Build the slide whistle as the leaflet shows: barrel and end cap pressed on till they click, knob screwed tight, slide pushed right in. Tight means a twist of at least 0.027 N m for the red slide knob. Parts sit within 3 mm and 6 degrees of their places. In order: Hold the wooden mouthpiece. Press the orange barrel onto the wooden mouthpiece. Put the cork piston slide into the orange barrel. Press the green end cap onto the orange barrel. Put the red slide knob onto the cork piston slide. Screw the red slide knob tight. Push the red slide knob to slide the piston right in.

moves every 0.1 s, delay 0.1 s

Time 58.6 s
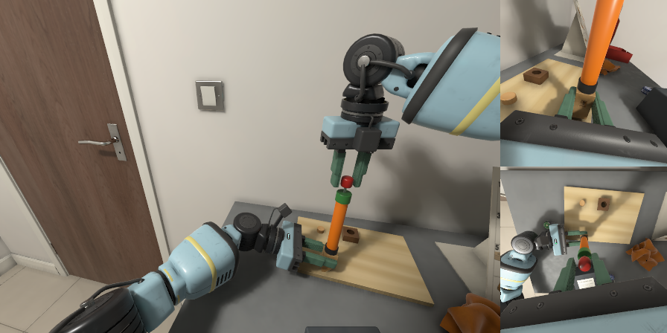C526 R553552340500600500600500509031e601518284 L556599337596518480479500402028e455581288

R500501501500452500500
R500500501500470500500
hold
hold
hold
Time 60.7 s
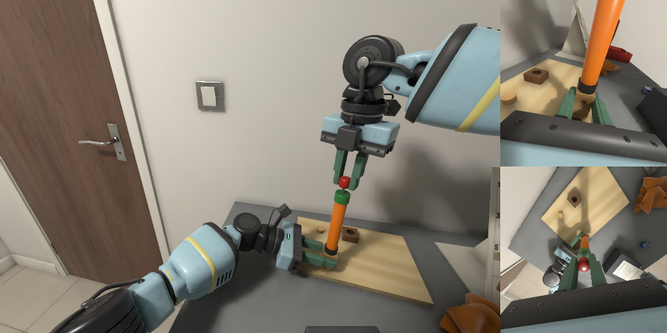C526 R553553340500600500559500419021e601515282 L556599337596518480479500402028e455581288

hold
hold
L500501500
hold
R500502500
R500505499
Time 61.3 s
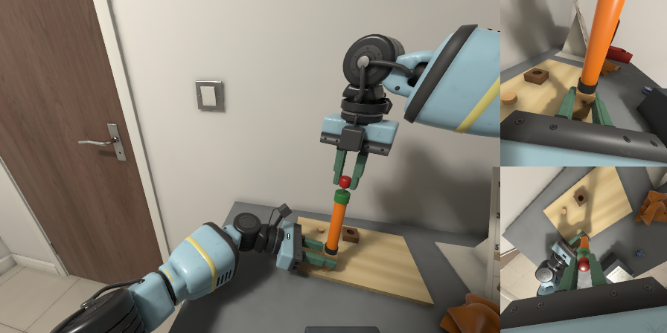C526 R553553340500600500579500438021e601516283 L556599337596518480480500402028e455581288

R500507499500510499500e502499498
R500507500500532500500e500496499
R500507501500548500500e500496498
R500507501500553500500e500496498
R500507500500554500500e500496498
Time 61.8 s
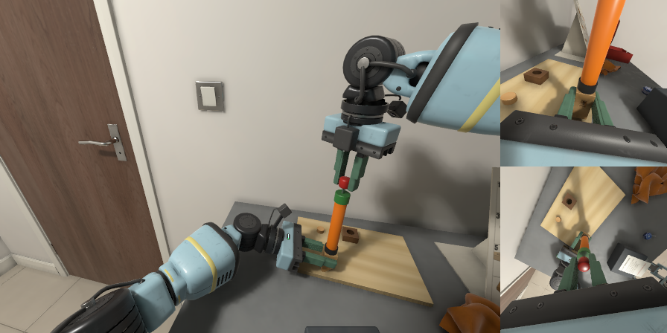C526 R553553339501600501547500412021e601514282 L556599337596518480480500402028e455581288

R500507501500555501500e500495498
R500507501500555501500
R500507501500554500500
R500507501500554500500
R500506501500555500500
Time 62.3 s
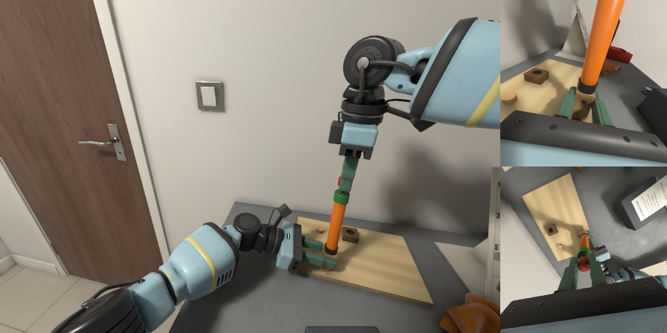C526 R553553339500600500449500414021e600511280 L556599337596518480480500402028e455581288

R501506501500555500500
R501506500500554500500e498492497
R500506500500554500500e497491496
R500506500499554500500e497493497
R500506501499555501500e497494498
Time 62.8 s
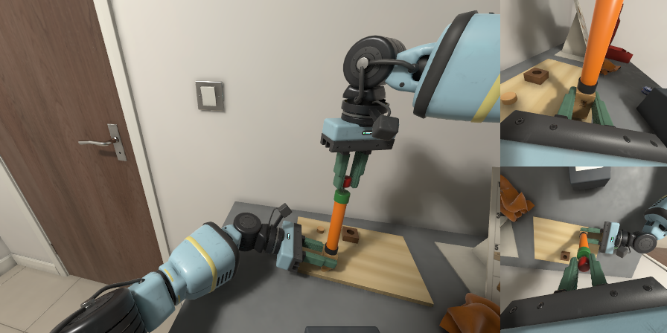C526 R553553339500600501400500499021e599506278 L556599337596518480480500402028e455581288

R500506501500555500500e497493497
R500506500500548500500e498494497
R500506500500533501500
R500506501500522501500
R500506501499519500500
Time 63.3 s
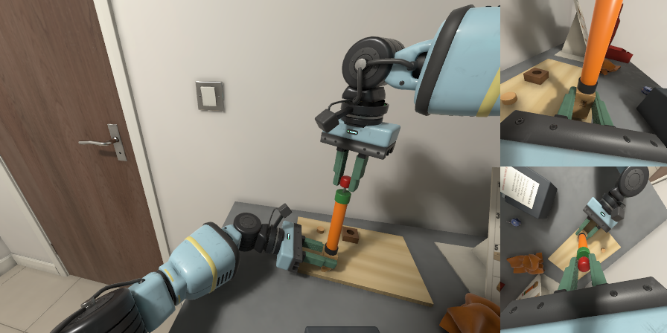C526 R553553339500600501436499577021e598503277 L556599337596519480479500402028e455581288

R500506501499518500500
R500506501500518501500
R500506500500525501500
R500505500500540500500
R500505501500550500500e494491496
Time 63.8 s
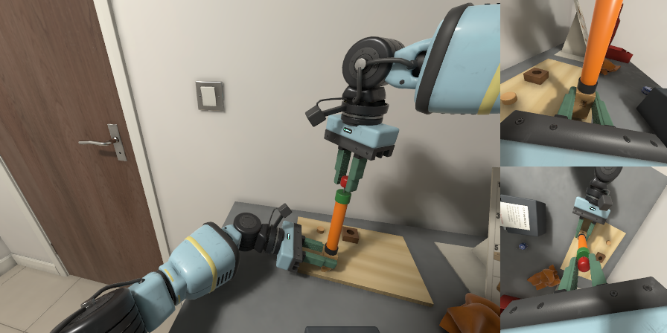C526 R553553339500600501470499595021e597501276 L556599337596519480479500402028e455581288

R500505501500554501500e493489495
R501505501500548501500
R501505501500533500500
R500505501500523500500
R500505501501520500500
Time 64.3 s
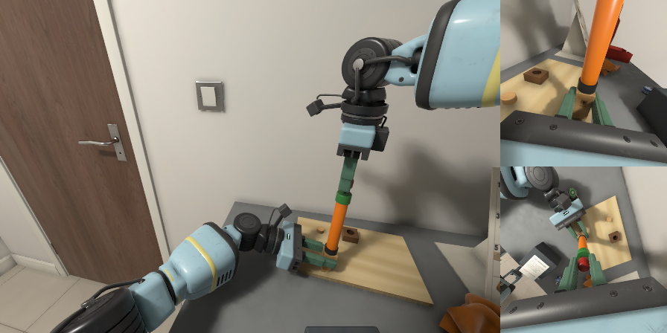C526 R553554339500600500552500586021e594497274 L556599337596519480479500402028e455581288

R500505500500519500500
R500506500500518500500e487488494
R500503501500514500500e482483491
R501500501
R501499501
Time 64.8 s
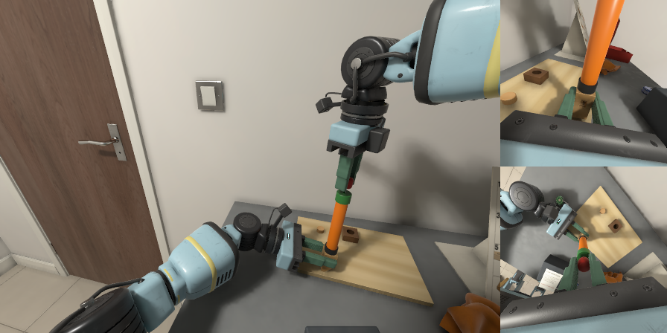C526 R553553339500600501577500564021e589491271 L556599337596518480479500402028e455581288

hold
hold
hold
R500500500500501499510
hold
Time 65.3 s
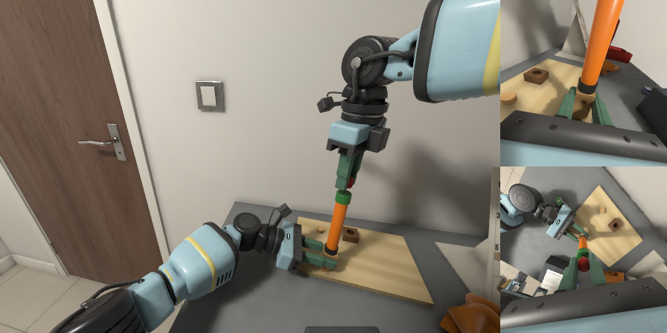C526 R553553339500600500577500563021e588491271 L556599337596518480479500402028e455581288

R500500500500500500500
R500501500500486500500e509508504
R500501500500465500500e522522511
R500501500500452500500e527533517
R501501501500449500500e522533516
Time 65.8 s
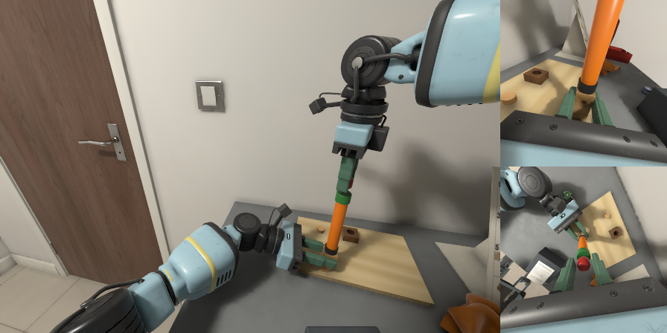C526 R553553339500600501551499586031e592495273 L556599337596518480479500402028e455581288

R501501501500450500500
R500500500500450499500
R499500500500449499500
R499501500499449500500
R500501500499449500500
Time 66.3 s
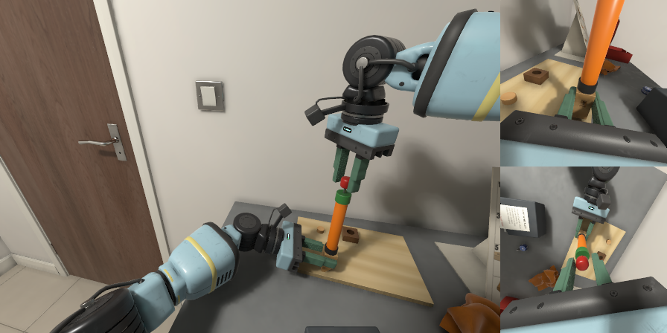C526 R553553339500600501458499591031e599506278 L556599337596518480479500402028e455581288

R500500500500449500500
R500500500500449500500
R500501500500449499500
R500501500500449499500e500502501
R500500500499449500500
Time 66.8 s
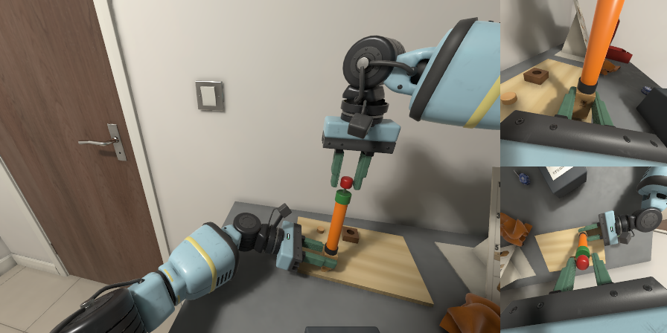C526 R553553339500600500401500516031e600511280 L556599337596518480479500402028e455581288

R500500500499449500500e500502501
R500501501500449500500
R500500500500449500500
R501500500500449500500
R500500500500449500500
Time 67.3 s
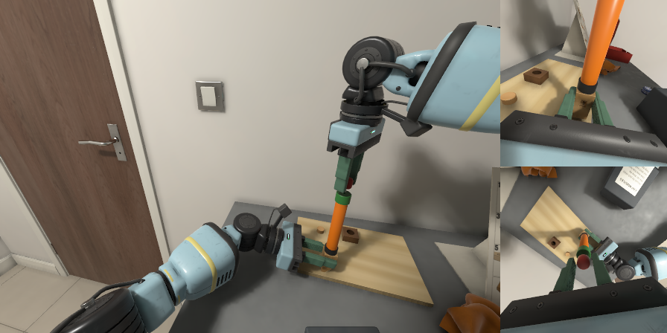C526 R553553339500600500432500427031e601513281 L556599337596518480479500402028e455581288

R500500500500448499500e499503502
R500501500499448499500
R500500500499449500500
R500500501500449500500
R500500501500449500500
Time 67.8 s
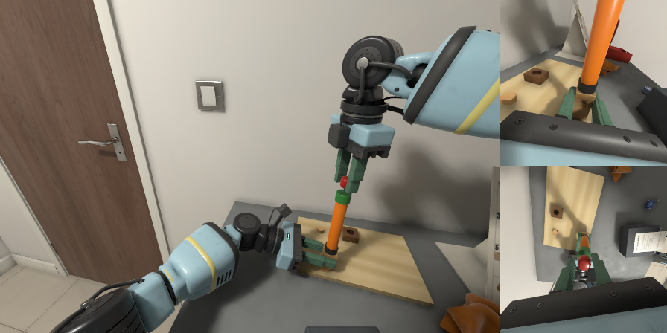C526 R553553339501600500523500403031e601516283 L556599337596518480479500402028e455581288

R500501500499449500500e500503501
R500501500499449500500
R500500500500449500500
R500500500500449500500
R500500501500449500500e500495498
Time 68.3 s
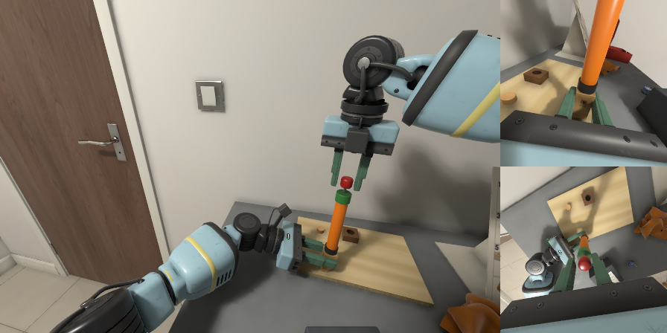C526 R553553339501600500594500465031e601519284 L556599337596518480479500402028e455581288

R500500501500449499500
R500500500500449499500
R500501500499449500500e501503500
R500500500500463500500
R500499500500484500500
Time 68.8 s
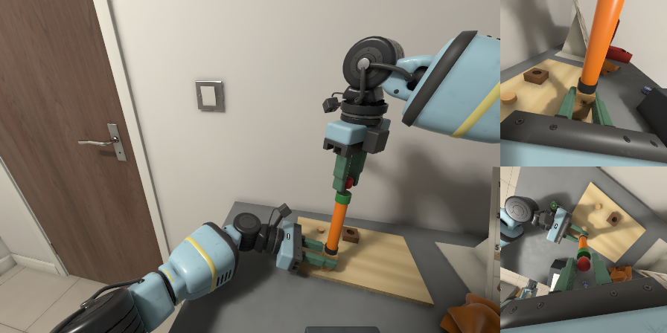C526 R553553339500600500583499555031e601519284 L556599337596518480479500402028e455581288

hold
R500501501500500500500
R500501500500500500469
R500500500
hold
